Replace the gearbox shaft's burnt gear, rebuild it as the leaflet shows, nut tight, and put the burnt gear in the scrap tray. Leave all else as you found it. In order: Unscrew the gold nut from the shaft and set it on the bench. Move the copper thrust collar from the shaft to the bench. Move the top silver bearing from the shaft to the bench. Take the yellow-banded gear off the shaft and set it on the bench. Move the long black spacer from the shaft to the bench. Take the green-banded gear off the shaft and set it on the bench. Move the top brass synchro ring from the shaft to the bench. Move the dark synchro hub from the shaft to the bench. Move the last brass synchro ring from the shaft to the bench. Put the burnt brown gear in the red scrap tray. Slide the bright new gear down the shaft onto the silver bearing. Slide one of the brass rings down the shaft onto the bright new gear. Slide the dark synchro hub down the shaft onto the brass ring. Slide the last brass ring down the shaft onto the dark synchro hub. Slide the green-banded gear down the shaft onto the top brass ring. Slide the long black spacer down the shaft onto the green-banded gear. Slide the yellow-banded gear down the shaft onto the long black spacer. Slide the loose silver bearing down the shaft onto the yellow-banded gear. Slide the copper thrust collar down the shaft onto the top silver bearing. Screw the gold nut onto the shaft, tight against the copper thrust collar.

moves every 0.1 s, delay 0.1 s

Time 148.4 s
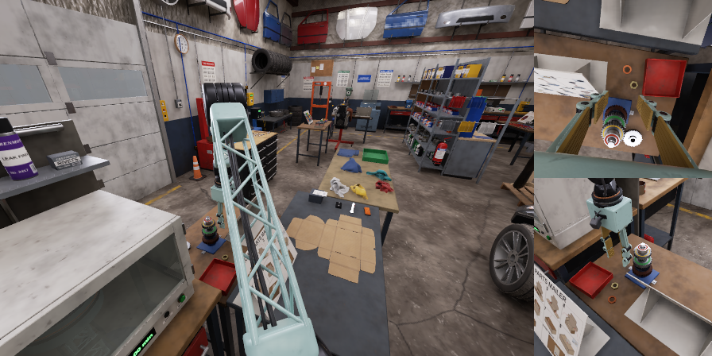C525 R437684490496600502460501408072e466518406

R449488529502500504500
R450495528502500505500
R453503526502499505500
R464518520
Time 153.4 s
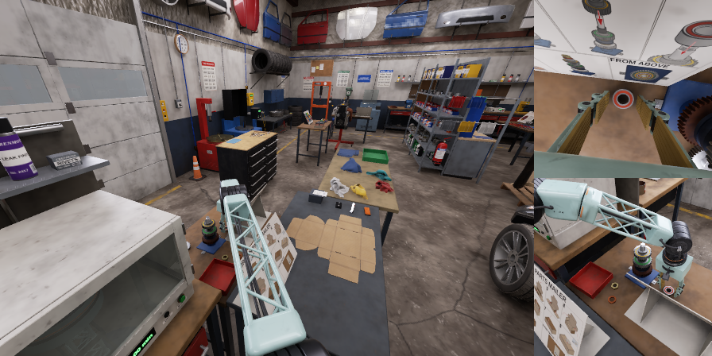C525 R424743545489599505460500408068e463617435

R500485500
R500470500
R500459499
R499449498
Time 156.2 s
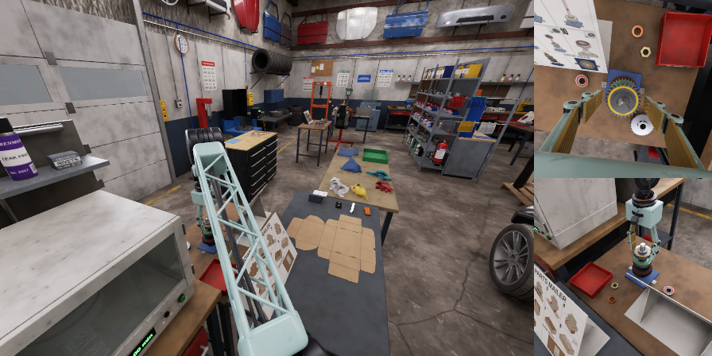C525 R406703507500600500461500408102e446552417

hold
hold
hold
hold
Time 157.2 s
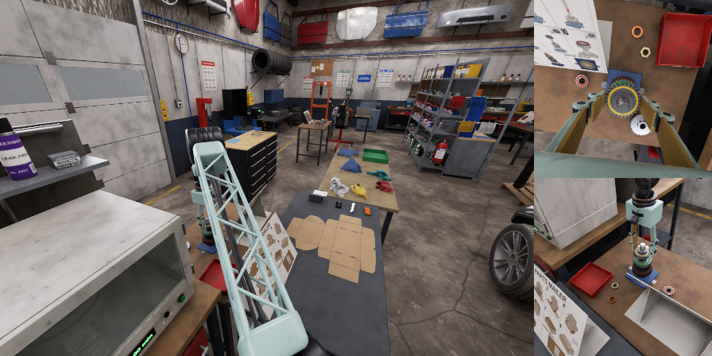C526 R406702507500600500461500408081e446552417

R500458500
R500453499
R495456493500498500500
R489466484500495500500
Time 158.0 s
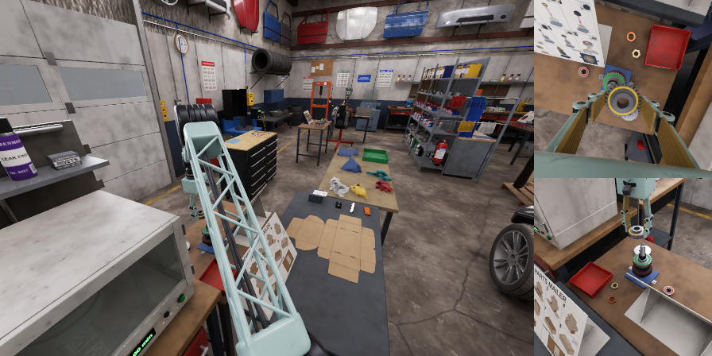C525 R398679496500600501472501404081e443532406

R473530462499488500500
R476538467498490500500
R482546474498492500500
R486551481499494501500
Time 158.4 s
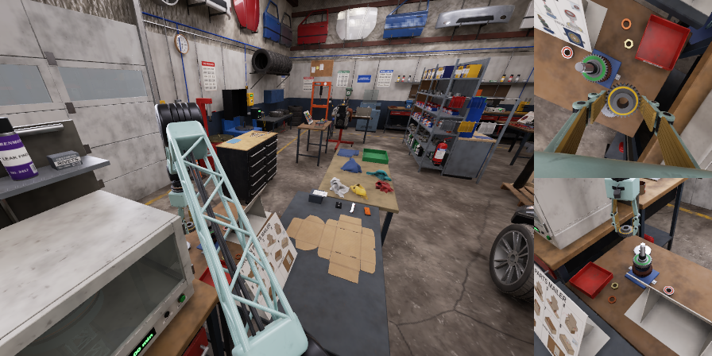C525 R386691480501600501490501401081e433532400

R490553485499496501500
R493555489500497501500
R496556493500498501500
R498555496501498501500
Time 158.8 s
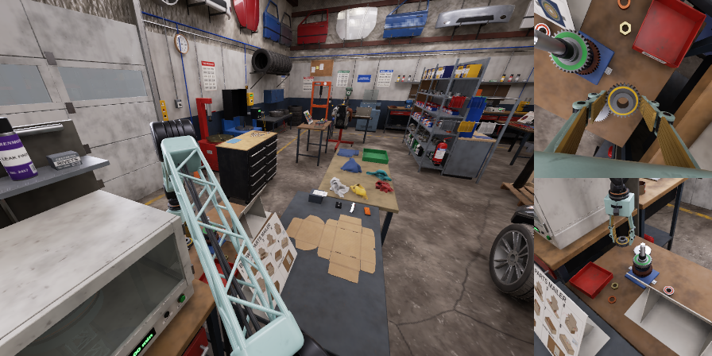C525 R381714473501600499497499400081e426546403

R499550498
R500543499
R500532501
R501522501
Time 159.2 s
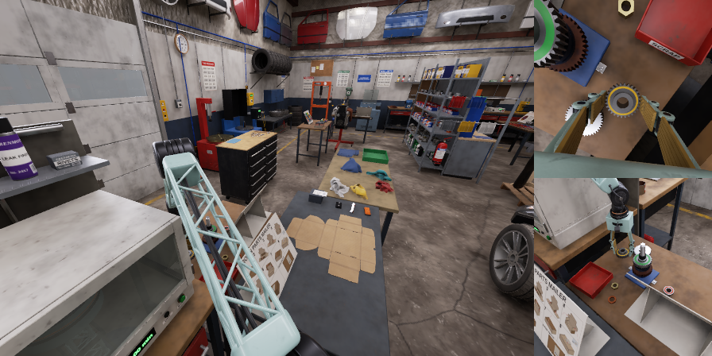C525 R380736471501600500499500400081e422561408

R501511501
R501507500500500500517
R500502500500500500500
hold
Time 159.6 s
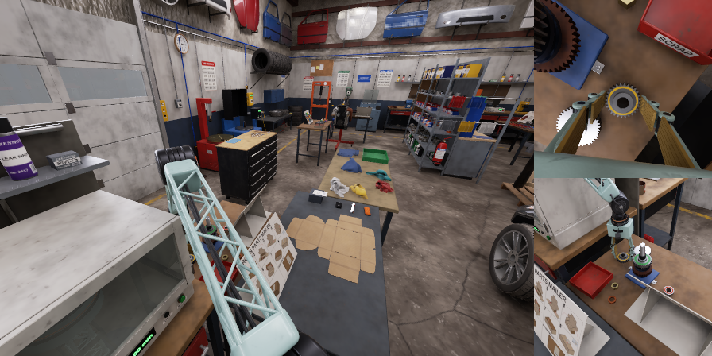C525 R380743472500600500499500400081e421567409

hold
hold
hold
hold
hold
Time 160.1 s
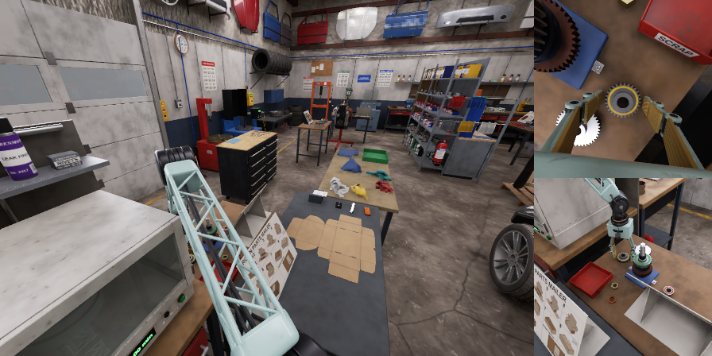C525 R380743472500600500499500400098e421567409

R500494500
R500486500
R500472500
R500460500
R500450500
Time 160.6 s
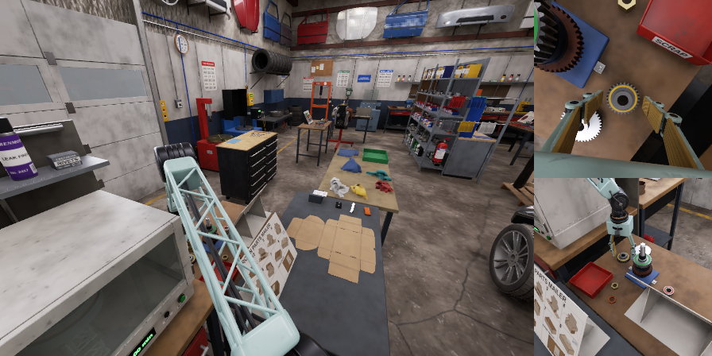C525 R380738472500600500499500400098e422562408

R500444500
R500443501
R501442501499501499460
R503442504499502499460
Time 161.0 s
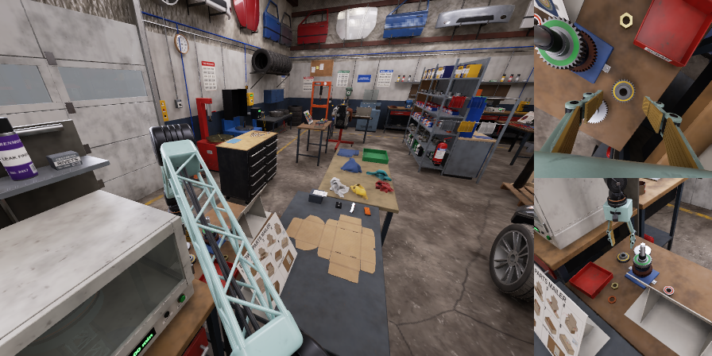C525 R380716472499600501499501400098e426545403

R506443508498503499460
R510446515498504499467
R515451522498506499500
R522460530499509500500
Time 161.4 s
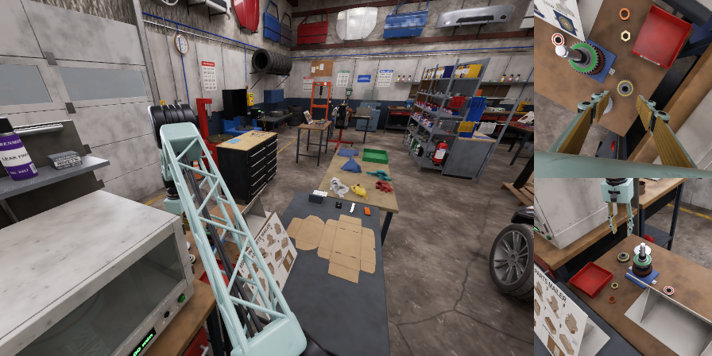C525 R383692475500600501495501400061e431531398

R527470538499512500500
R532483544499514500500
R532494546499515499500
R532503545500514499500
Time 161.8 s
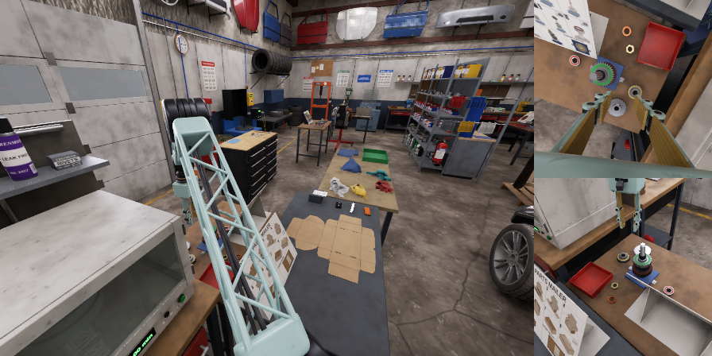C525 R393678489499600500479500402056e441529402

R529509541501512500500
R520522529501509500500
R512535517501505500500
R504546507502502499500
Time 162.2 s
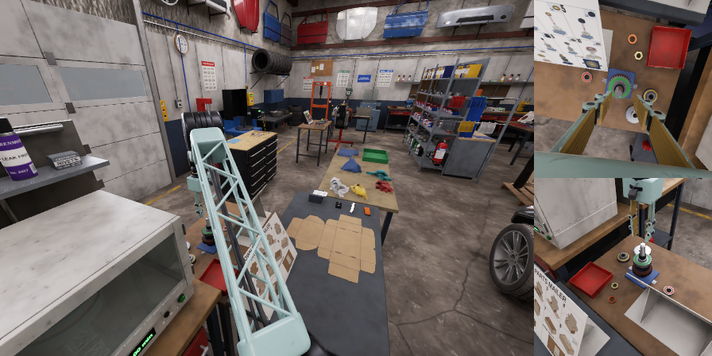C525 R404681505499600498462498407056e447540412

R502550502
R500545500
R500536500
R501523500
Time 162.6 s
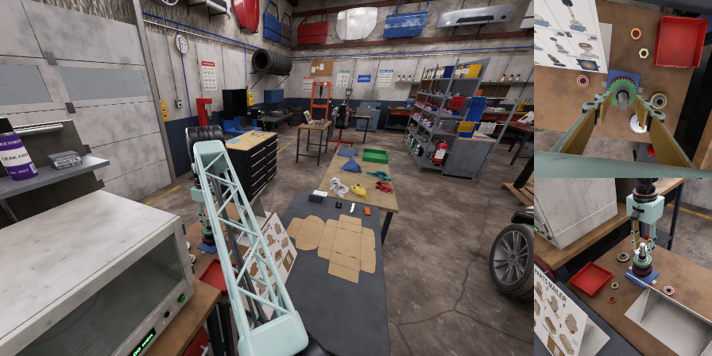C525 R406701507500600499461499408056e446552417

R500514500
R500507500
hold
hold
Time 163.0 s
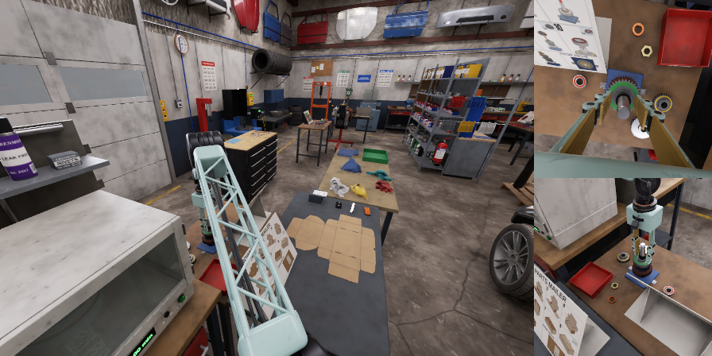C525 R406708507500600499461500408056e445556418

R500499501500500500466
hold
R500500500
hold
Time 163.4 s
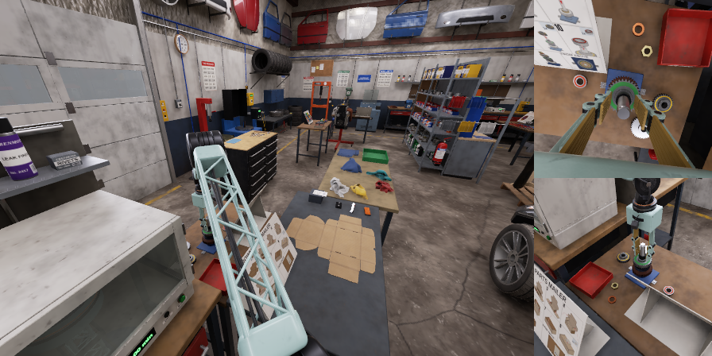C525 R406707507500600500461500408056e445556418

hold
hold
hold
hold
R500494500
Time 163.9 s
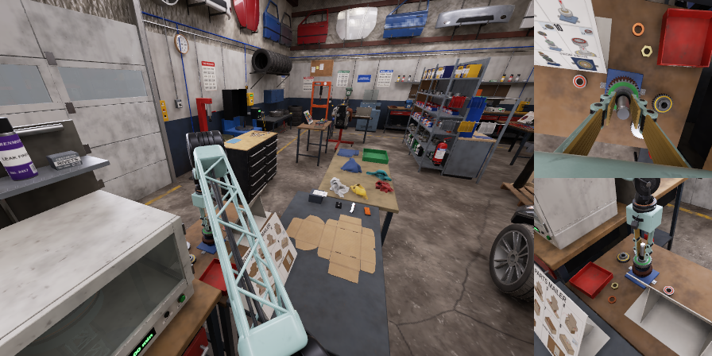C525 R406707507500600500461500408035e445556418

R500487500
R500474500
R500463500
R500451500
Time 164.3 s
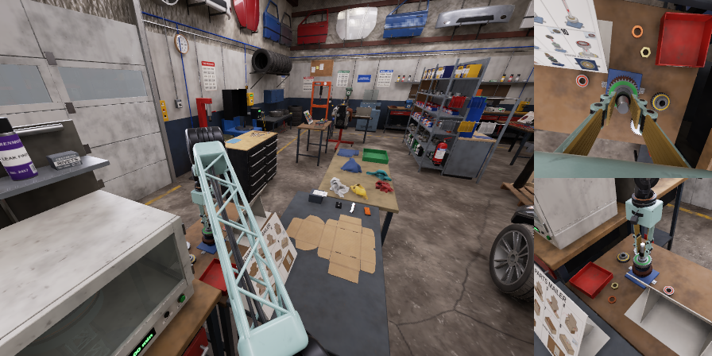C525 R406700507500600500461500408035e446552417

R500447499499501500500
R501455495499504500500
R503468488499508500500
R504482481499513500500
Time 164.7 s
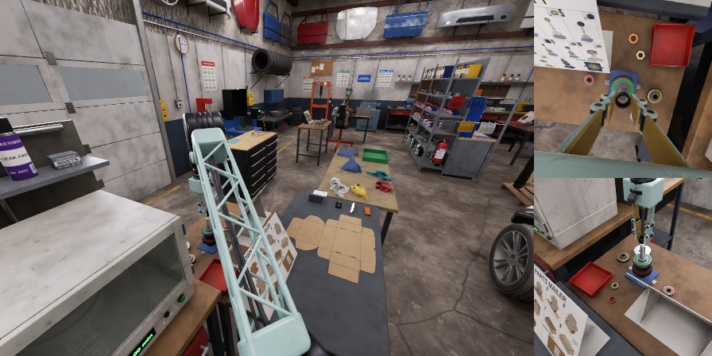C525 R406681505500600501457500410035e448539412

R504490477499517499500
R505498474499519499500
R506504471499519499500
R506510471499519500500
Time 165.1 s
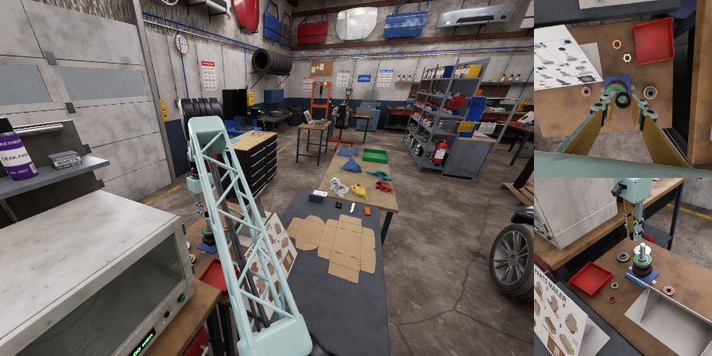C525 R408678496500600501436501423035e449528406

R505517471498520500500
R505529472498520500500
R505539473499519500500
R504549477499515500500
